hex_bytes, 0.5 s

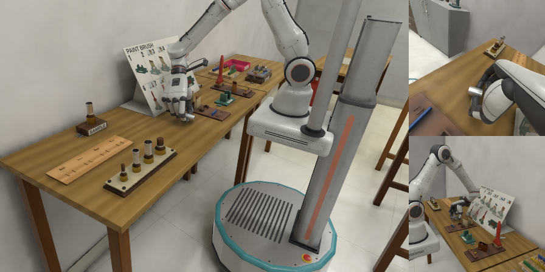R -28 526 1061, 27 96 -6, -22 0 -98, 9, tips 25 44 154, 25 86 157, 9 62 97, -14 57 86, -30 57 78. Base. Camera 535, 4 49 87, 100 -8 0

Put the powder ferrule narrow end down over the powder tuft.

82DACB69A6F64A15CFFFF8008008007FE7F57F480180D7BB7F68087D07ED8157C9800800800
